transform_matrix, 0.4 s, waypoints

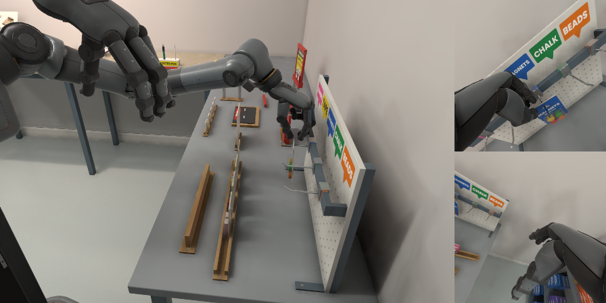R 540 23 486, 0 0 -100, 100 0 0, 96, tips 17 -13 122, 29 106 123, 6 107 125, -18 107 121. L 701 439 255, 13 -2 -99, -97 -19 -13, 10, tips 17 -34 123, 25 -60 125, 6 -60 125, -13 -40 66. Base. Camera 809 -277 638, -32 78 -53, 92 39 1
right matrix: -0.001 1.000 -0.001 0.540 1.000 0.001 0.000 0.023 0.000 -0.001 -1.000 0.486; gripper: 0.096; thumb: 0.017 -0.013 0.122; index: 0.029 0.106 0.123; middle: 0.006 0.107 0.125; ring: -0.018 0.107 0.121
left matrix: 0.186 -0.973 0.135 0.701 -0.981 -0.191 -0.023 0.439 0.048 -0.128 -0.991 0.255; gripper: 0.010; thumb: 0.017 -0.034 0.123; index: 0.025 -0.060 0.125; middle: 0.006 -0.060 0.125; ring: -0.013 -0.040 0.066
base: 0.000 0.000 0.000

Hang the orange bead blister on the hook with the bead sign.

right matrix: -0.001 1.000 -0.001 0.540 1.000 0.001 0.000 0.022 0.000 -0.001 -1.000 0.486
left matrix: 0.212 -0.972 0.097 0.677 -0.976 -0.216 -0.024 0.432 0.044 -0.090 -0.995 0.280; thumb: 0.017 -0.033 0.123
